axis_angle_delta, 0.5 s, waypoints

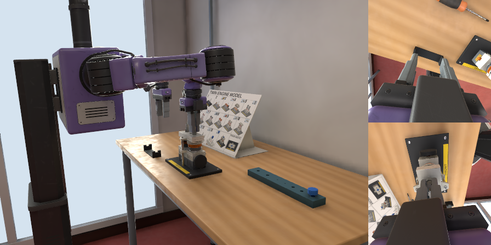R 426 -51 164, 0 0 -100, -100 -6 0, 11. L 422 259 181, 0 0 -100, 16 -99 0, 50. Base. Camera -106 -1069 416, 43 88 -19, 90 -44 -4

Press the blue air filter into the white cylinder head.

right position: 0.0 0.0 -0.1; rotation: 0.00 0.00 -1.00 58.2; gripper: 0.0
left position: 0.0 0.0 0.0
base: 0.0 0.0 0.0
